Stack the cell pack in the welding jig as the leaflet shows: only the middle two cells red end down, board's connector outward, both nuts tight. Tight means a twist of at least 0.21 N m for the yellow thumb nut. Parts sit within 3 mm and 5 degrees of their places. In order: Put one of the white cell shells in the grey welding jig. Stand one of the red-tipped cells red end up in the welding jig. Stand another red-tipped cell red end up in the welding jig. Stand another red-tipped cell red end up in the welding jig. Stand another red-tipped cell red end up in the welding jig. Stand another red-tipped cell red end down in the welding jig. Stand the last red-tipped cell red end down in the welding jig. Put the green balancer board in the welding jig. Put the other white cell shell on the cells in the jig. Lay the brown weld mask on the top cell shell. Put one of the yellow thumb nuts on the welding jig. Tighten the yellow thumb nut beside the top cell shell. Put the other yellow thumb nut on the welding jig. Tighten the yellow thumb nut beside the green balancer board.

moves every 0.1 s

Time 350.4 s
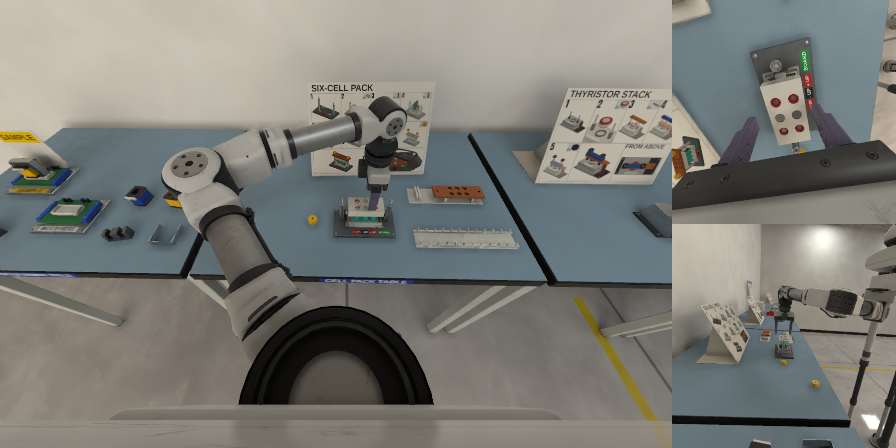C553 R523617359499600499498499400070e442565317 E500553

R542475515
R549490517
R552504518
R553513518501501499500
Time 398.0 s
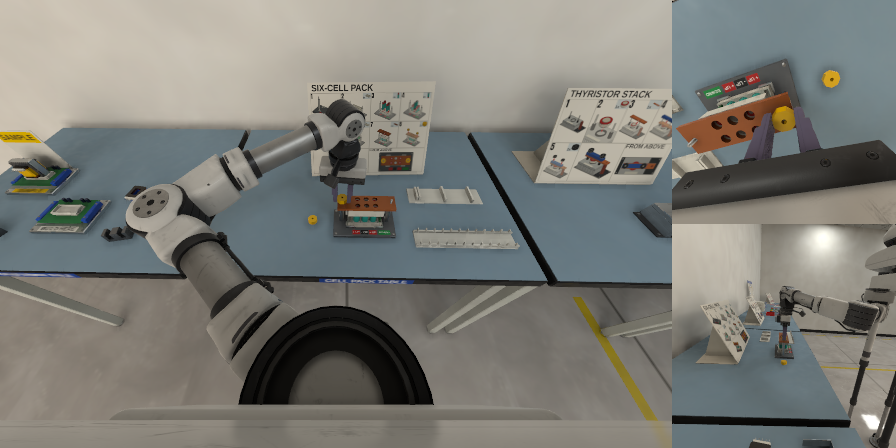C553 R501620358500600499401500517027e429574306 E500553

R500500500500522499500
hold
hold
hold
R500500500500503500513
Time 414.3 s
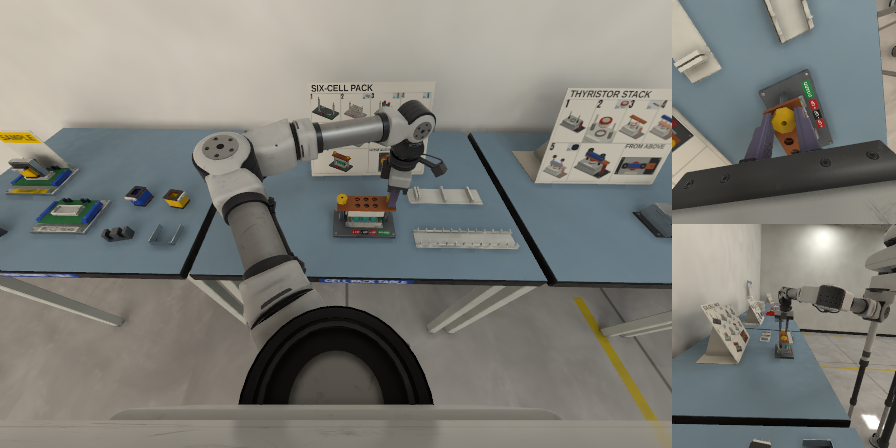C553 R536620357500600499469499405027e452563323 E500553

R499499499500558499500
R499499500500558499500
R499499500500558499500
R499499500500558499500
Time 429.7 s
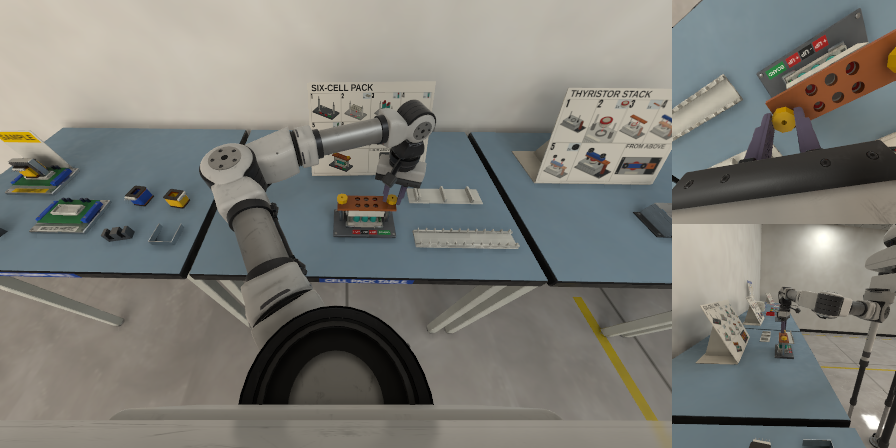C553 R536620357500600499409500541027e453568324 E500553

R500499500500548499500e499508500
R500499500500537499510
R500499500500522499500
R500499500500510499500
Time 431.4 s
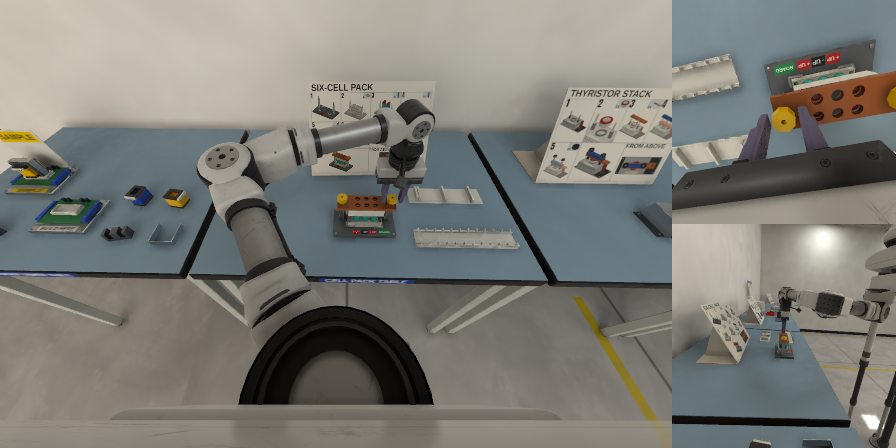C553 R536620357501600499401501490037e452567324 E500553

R500500500499443500500e500498500
R500500500499443500500
R500500500500443500500
R500500500500442501500
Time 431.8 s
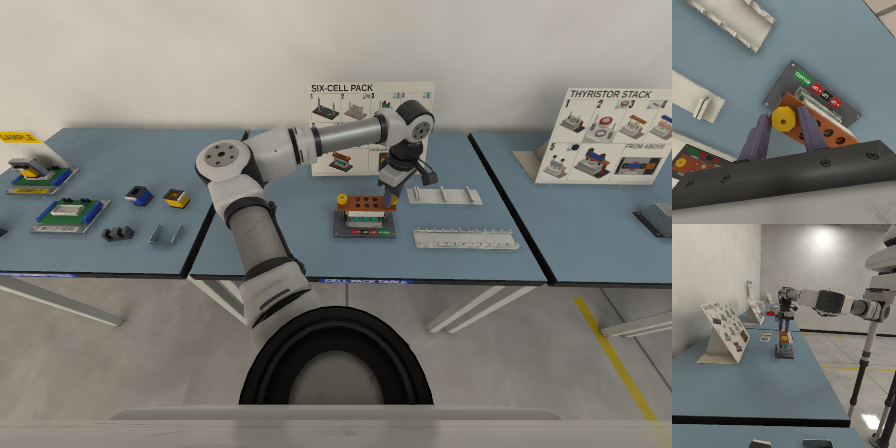C553 R536620357501600499440500420037e452566324 E500553

R500499500499442501500
R500499500500443500500
R500500500500443500500
R500500499500443500500
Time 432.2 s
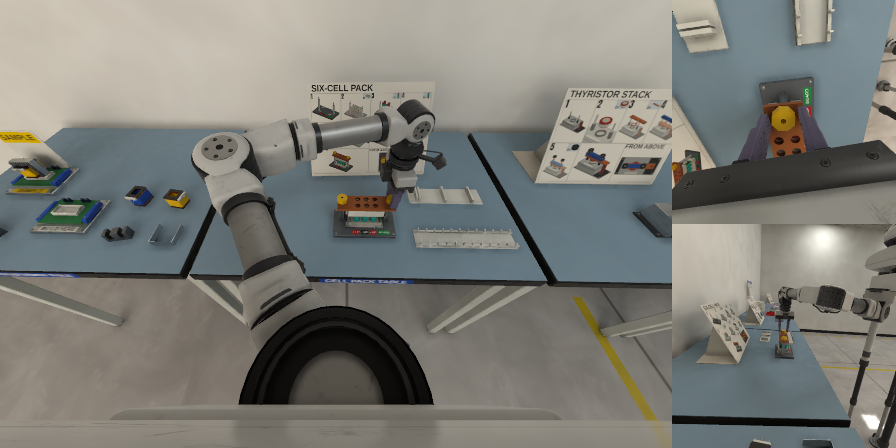C553 R536620357500600499519499402037e452562323 E500553

R500500500500443500500
R500500500500442500500
R500500500499442500500
R500500500499443500500
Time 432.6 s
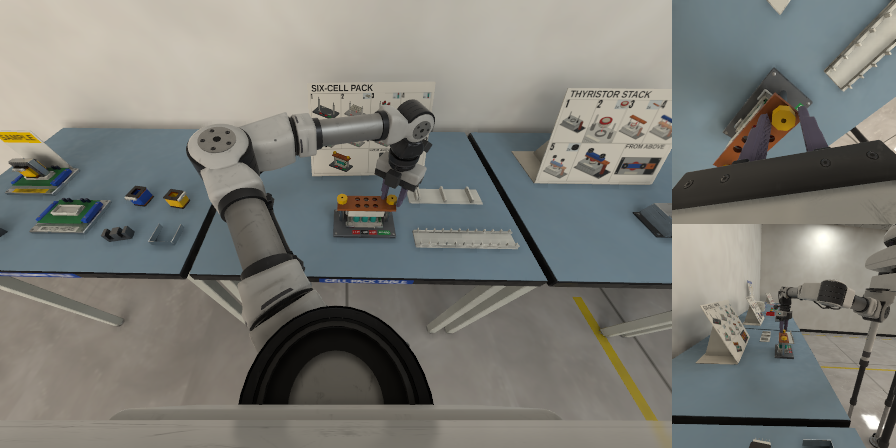C553 R536620357500600498586499448037e453558323 E500553

R500500500500443500500
R500500500500443501500e501493499
R500500500500443500500
R500500500500442500500
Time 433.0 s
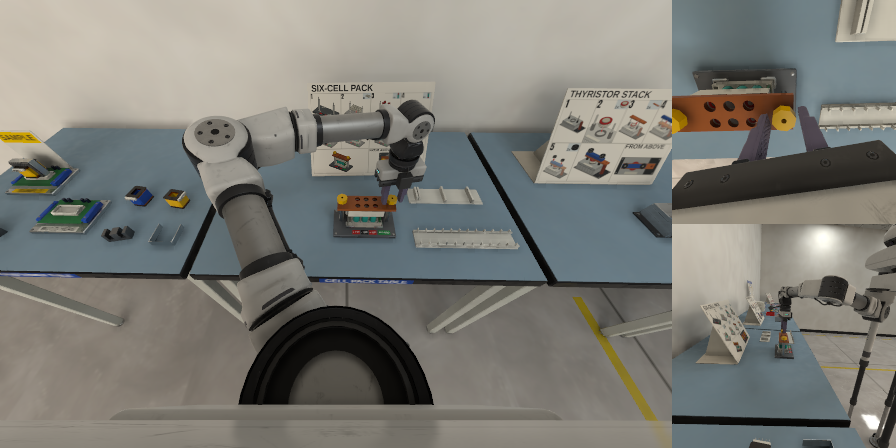C553 R536620357501600499596500528037e453555322 E500553

R499500500499442500500
R500499500499443500500
R500500500500445500500
R500500500500452501500
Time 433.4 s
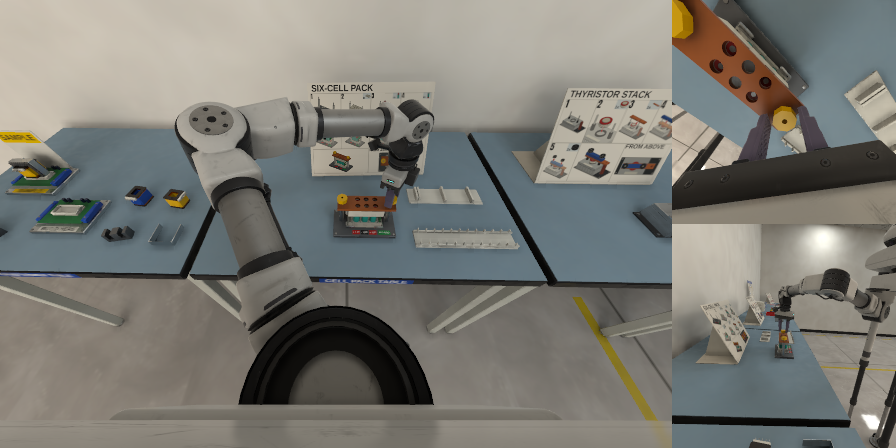C553 R536620357501600499546500589037e454550321 E500553

R500500500499462501500
R501500501500478500500
R500500500
hold
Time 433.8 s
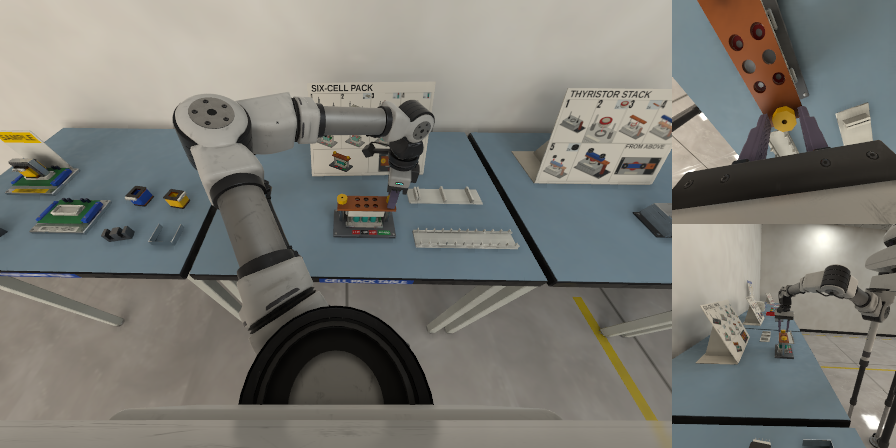C553 R536620357501600499520501598037e455547320 E500553

R500500500500501500463
R500500500
hold
hold
hold
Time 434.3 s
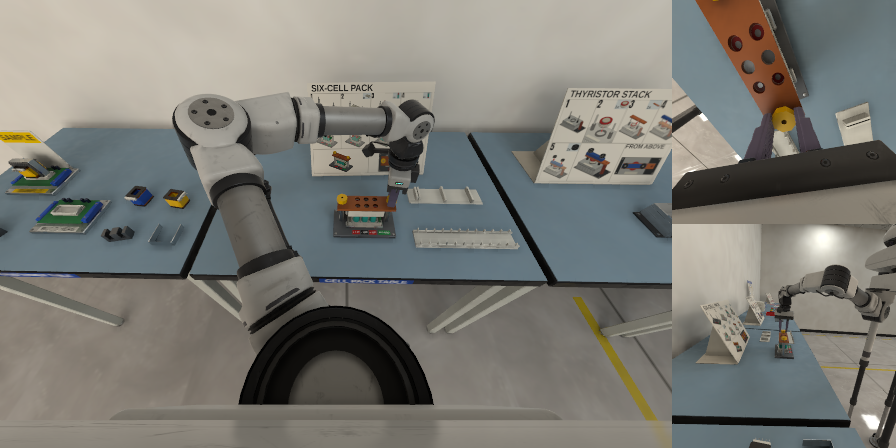C553 R536620357501600499521501598027e454547320 E500553

hold
R500500499500502500500
R500500499500513500500
R500500499500526500500
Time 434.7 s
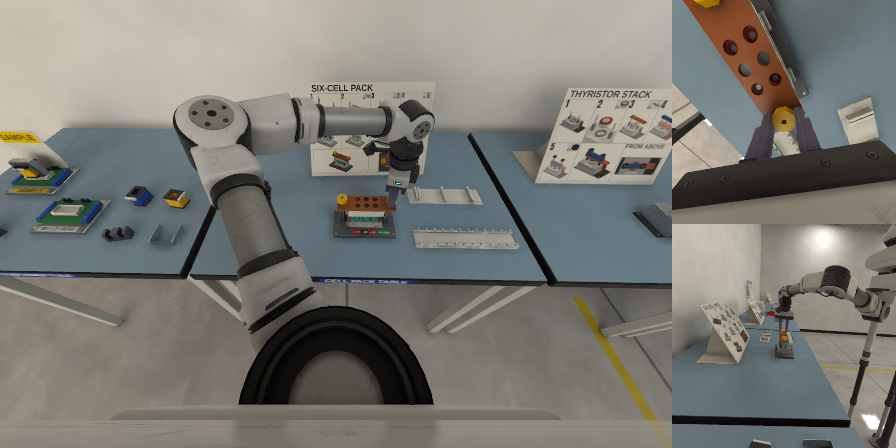C553 R536620357501600499527501596027e454547320 E500553

R500500499500540500500
R500500499500549500500
R500500499500553500500
R500500499500554500500e497515503
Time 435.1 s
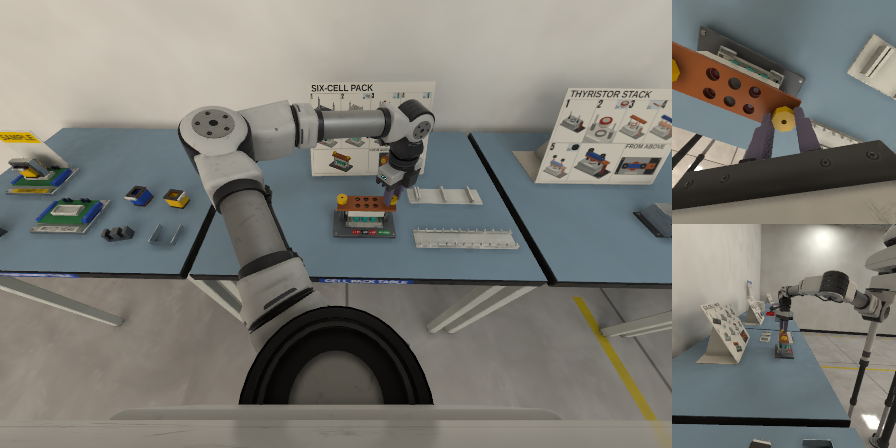C553 R536620357501600499585500552027e454551321 E500553

R500500499500554500500
R500500499500554500500
R500500499500555500500
R500500499500555499500
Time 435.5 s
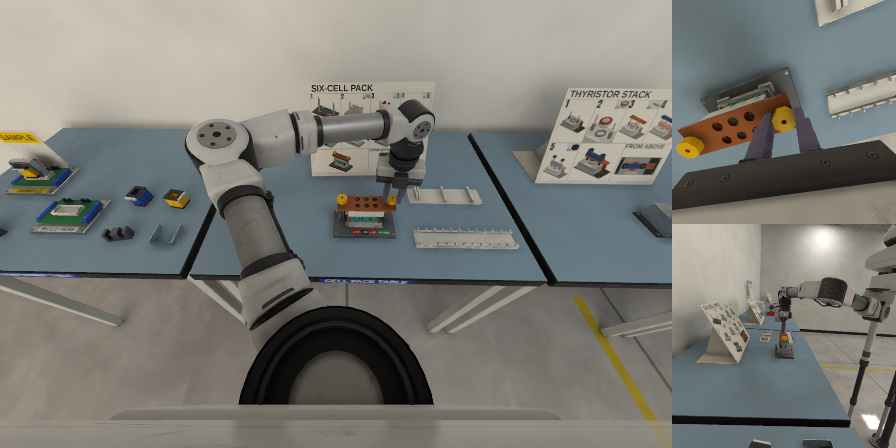C553 R536620357500600498597499477027e453556322 E500553

R500500499500555499500
R499500499500554499500
R499500499500554499500
R499500499500554499500
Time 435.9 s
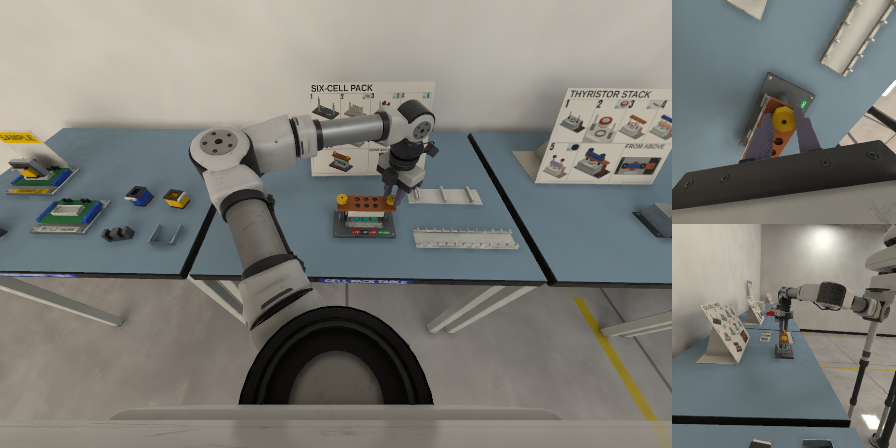C553 R536620357500600499554499416027e453560323 E500553

R499499499500555499500e498512501
R499499499500555499500
R499499499500554499500
R499499499500554499500
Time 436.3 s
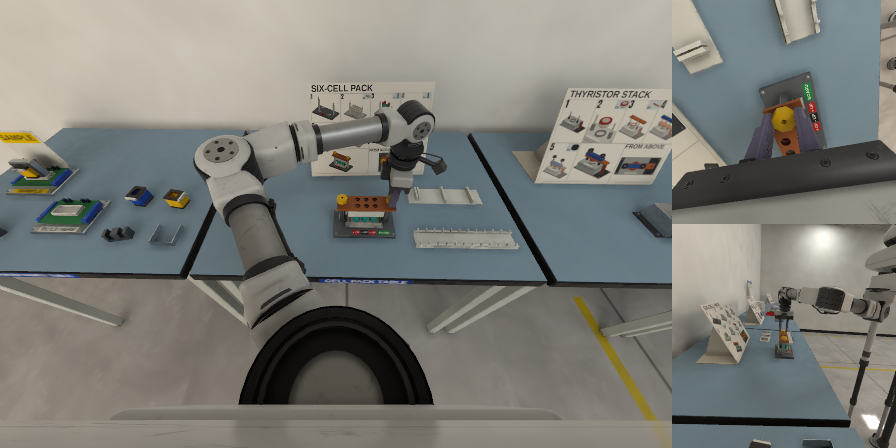C553 R536621357500600499479499402027e452564323 E500553

R499499499500554499500
R499499499501555499500
R499499500501555499500
R499499500501555499500
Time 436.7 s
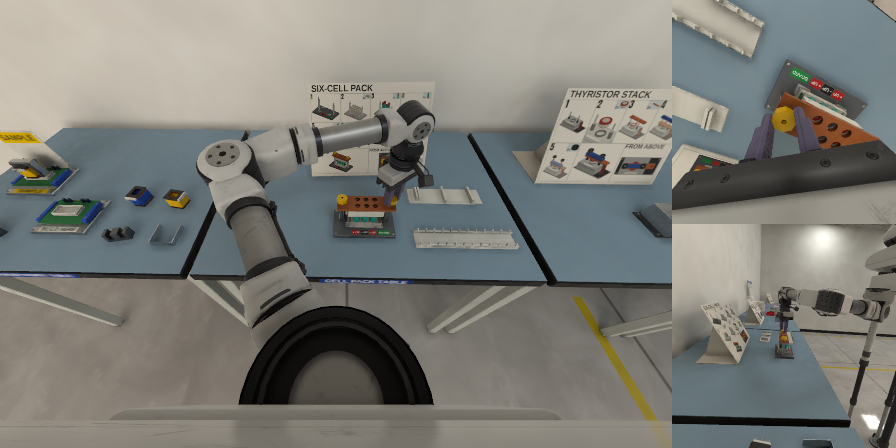C553 R536621357500600499416499445027e452566324 E500553

R499499500500554499500e499508500
R500499500500554499500
R500499500500555499500
R500499500500553499500
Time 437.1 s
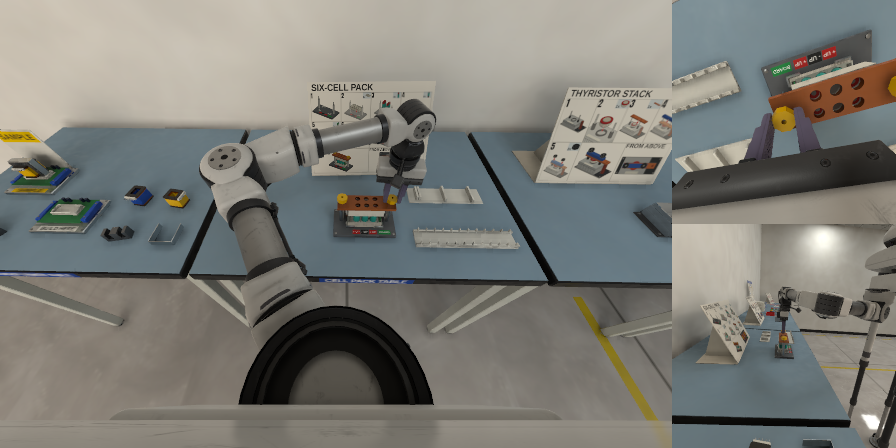C553 R536620357500600499402500520027e453568324 E500553

R500499500500546499500
R500499500500536499500
R500499500500522499500
hold
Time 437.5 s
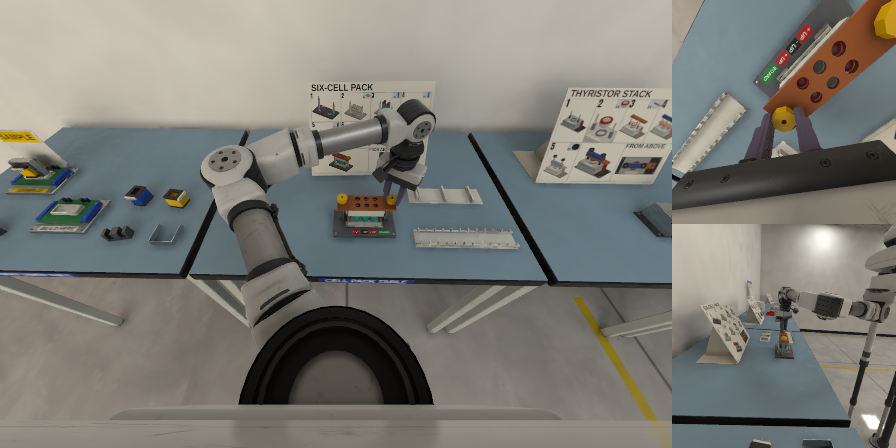C553 R536620357500600499418500557027e452569324 E500553

hold
hold
R500500500500502499513
hold
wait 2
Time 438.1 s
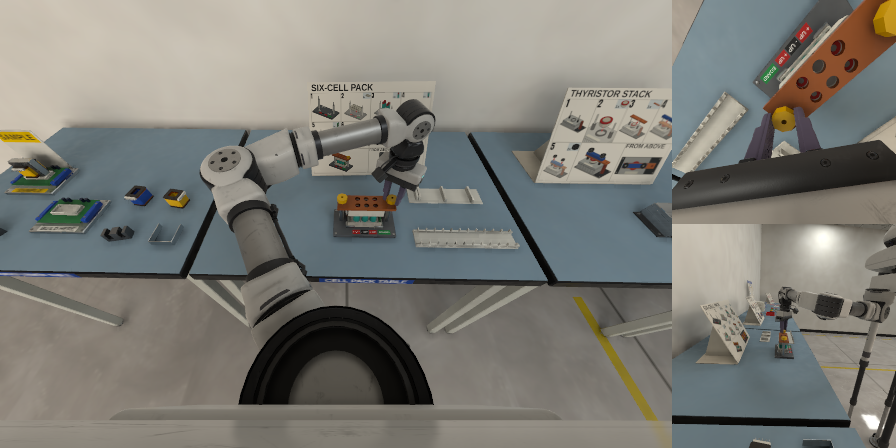C553 R536620357500600499418501558032e452569324 E500553

hold
hold
hold
hold
R500494500
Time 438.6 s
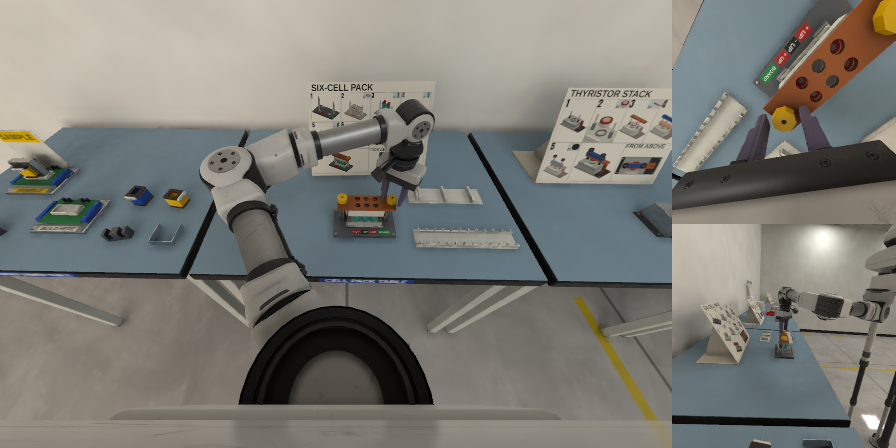C553 R536620357501600499419501559040e452569324 E500553

R500485500
R500472500
R500463500
R500458501
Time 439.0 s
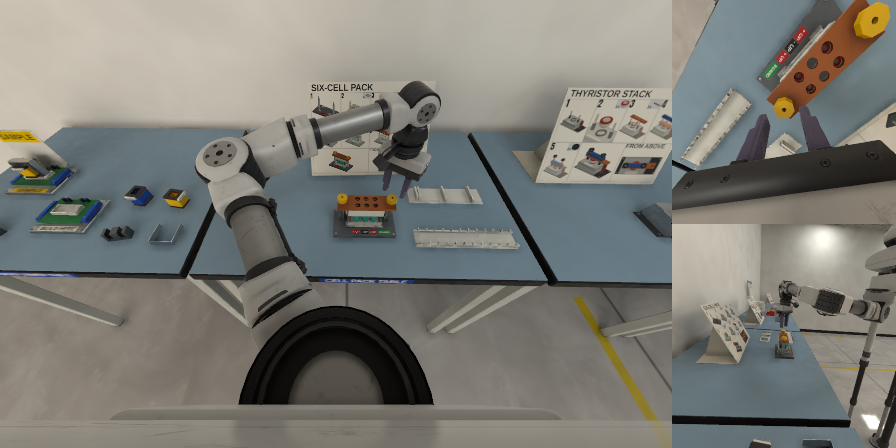C553 R536610357501600499419501559040e453564324 E500553

R500459500e504474498
R500468500e503472496
R499479500e502478496
R499490500
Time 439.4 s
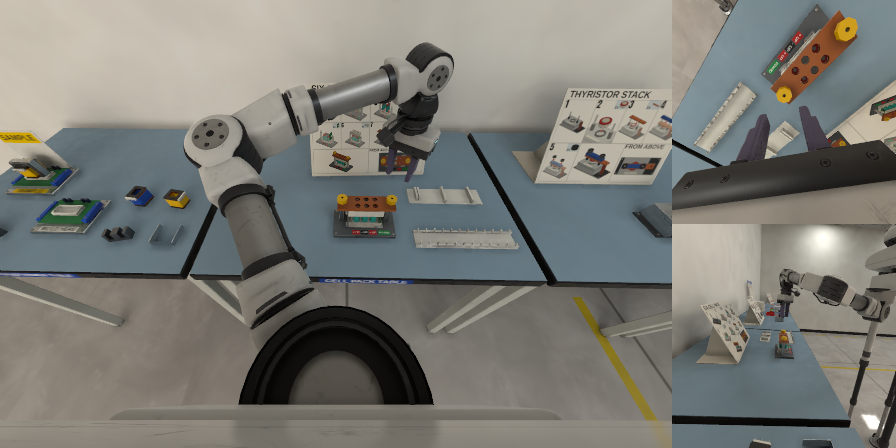C553 R536597357501600499419501559040e454554322 E500553

hold
hold
hold
hold
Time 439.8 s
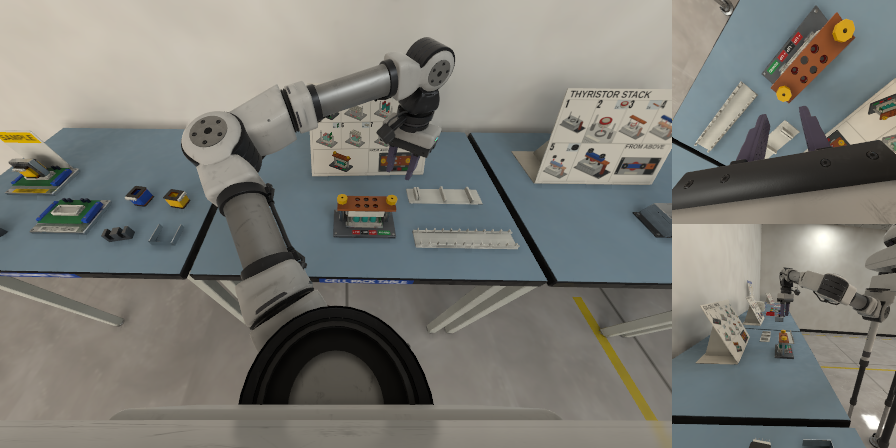C553 R535596357501600499419501559040e454554322 E500553

hold
hold
hold
hold
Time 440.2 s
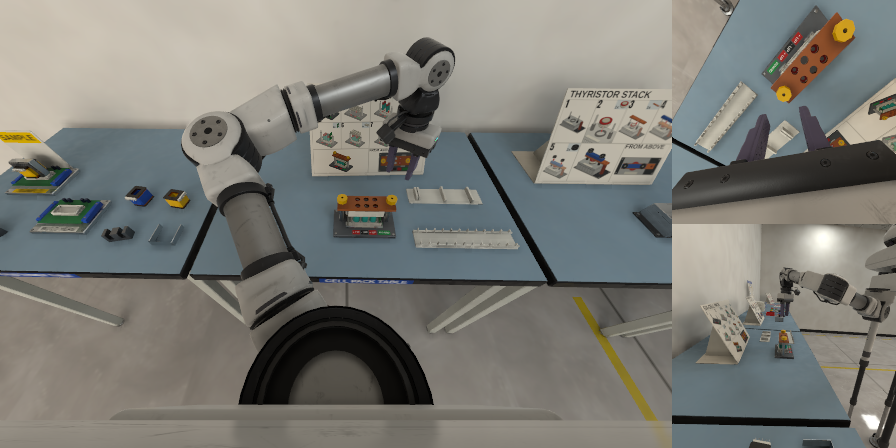C553 R535596357501600499419501559040e454554322 E500553

done
